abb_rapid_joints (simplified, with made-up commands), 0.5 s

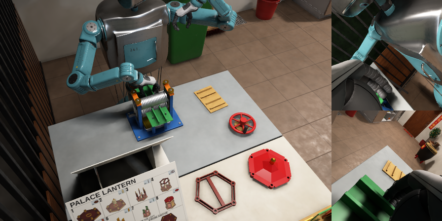R joints 76 34 -53 106 92 -83 -26, 459 -76 159, -2 -1 -100, -1 100 -1, 39, tips 15 19 124, 21 72 125, 4 73 125. L joints 96 49 -27 122 136 -102 -7, 285 192 372, 0 0 -100, 18 98 0, 38, tips 15 -20 124, 21 -74 125, 4 -73 125. Torso joints 239. Base. Camera 1447 -412 1246, -59 26 -76, 40 91 0
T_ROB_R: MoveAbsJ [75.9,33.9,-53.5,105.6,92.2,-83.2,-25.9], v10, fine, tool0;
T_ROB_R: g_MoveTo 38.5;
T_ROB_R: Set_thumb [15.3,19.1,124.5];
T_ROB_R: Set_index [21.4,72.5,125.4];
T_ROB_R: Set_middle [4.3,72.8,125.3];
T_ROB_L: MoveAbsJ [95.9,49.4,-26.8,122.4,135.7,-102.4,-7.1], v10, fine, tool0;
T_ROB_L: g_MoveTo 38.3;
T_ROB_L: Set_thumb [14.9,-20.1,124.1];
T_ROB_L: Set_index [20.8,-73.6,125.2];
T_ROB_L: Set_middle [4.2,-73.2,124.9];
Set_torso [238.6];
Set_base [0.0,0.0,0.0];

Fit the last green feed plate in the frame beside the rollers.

T_ROB_R: MoveAbsJ [74.5,34.2,-54.0,105.6,91.2,-82.2,-26.7], v30, fine, tool0;
T_ROB_R: g_MoveTo 23.5;
T_ROB_R: Set_thumb [16.7,41.1,119.5];
T_ROB_R: Set_index [20.5,58.4,122.3];
T_ROB_R: Set_middle [4.4,65.7,123.3];
T_ROB_L: g_MoveTo 38.4;
T_ROB_L: Set_thumb [15.0,-19.8,124.3];
T_ROB_L: Set_index [21.3,-73.9,125.3];
T_ROB_L: Set_middle [4.1,-73.1,124.9];
